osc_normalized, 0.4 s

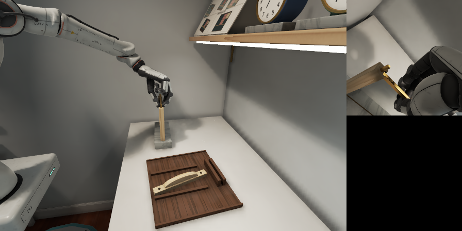R 653 301 996, 2 -29 -96, 99 -10 5, 2, tips 21 55 177, 33 79 178, 9 79 178, -14 61 80, -31 55 75. Base. Camera 539 -476 1291, 20 88 -42, 97 -23 -2

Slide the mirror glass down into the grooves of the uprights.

[0.000, 0.000, 0.000, 0.000, 0.000, 0.000, 0.80, -0.001, -0.072, 0.009, 0.003, 0.056, 0.004, 0.000, 0.058, 0.008, 0.001, -0.007, 0.016, 0.003, 0.002, 0.010, 0.000, 0.000, 0.000]
